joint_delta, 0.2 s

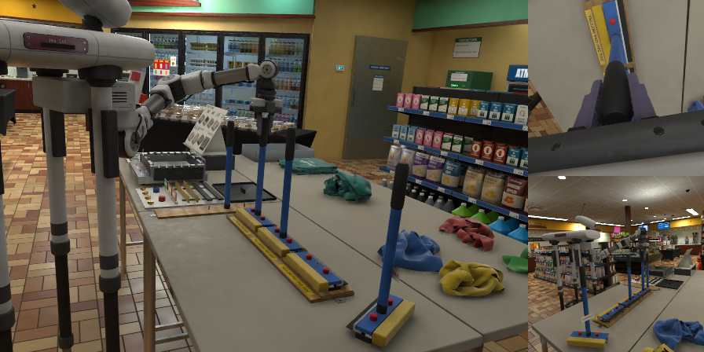R joints -31 113 79 85 68 103 -125, 748 -136 372, -1 1 -100, 92 -40 -1, 29. Torso joints 679. Base. Camera -419 -1160 583, 73 64 -24, 66 -74 6

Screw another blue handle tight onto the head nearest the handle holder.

R508472475499527526803471 B500500500
